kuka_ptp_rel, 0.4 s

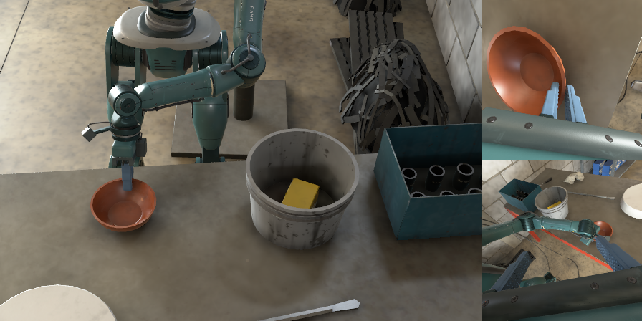R joints 81 60 -20 142 -71 85 37, 290 -132 437, 48 65 -59, 79 -62 -4, 110. L joints 62 3 -77 73 -139 84 -25, 537 -42 37, 35 1 -94, -94 2 -35, 12. Torso joints 446. Camera 1615 193 1257, -69 2 -72, -1 100 4

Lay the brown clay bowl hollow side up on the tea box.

L: GRIP(0.0)
